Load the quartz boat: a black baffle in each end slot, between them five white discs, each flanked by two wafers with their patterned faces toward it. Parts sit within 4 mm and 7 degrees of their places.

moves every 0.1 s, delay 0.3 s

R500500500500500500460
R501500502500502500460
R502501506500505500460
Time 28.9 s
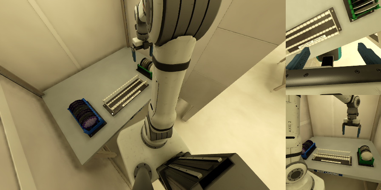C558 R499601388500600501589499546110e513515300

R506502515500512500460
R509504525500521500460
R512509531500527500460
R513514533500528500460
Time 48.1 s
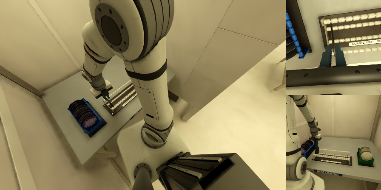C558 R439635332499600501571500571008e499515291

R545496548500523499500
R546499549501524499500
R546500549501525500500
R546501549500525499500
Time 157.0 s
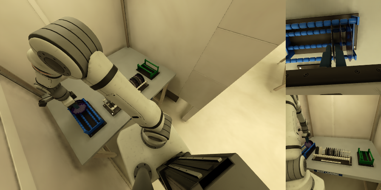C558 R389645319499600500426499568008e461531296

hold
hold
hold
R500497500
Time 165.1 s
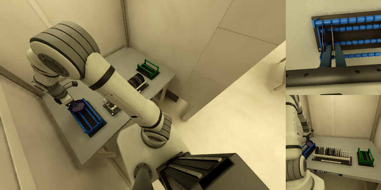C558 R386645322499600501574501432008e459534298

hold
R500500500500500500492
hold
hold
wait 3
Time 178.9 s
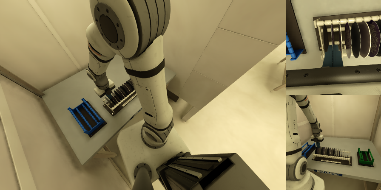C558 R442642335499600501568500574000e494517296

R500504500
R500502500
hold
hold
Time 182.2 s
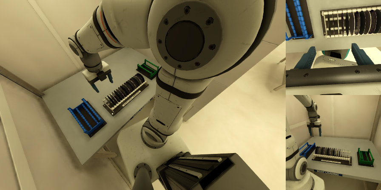C558 R445606332499600500568501574090e515513280

hold
hold
hold
hold
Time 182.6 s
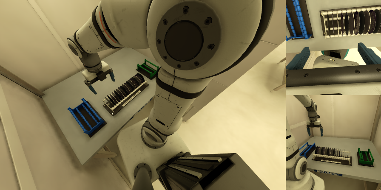C558 R445606332499600501568500574110e515513280

hold
hold
hold
hold
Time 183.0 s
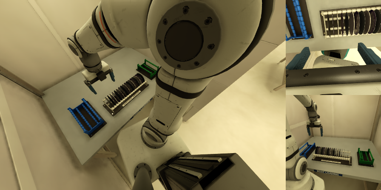C558 R445607332499600501568500574110e515513280

hold
hold
hold
hold
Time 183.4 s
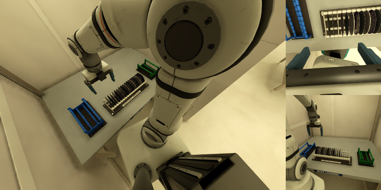C558 R445607332499600501568500574110e515513280

done
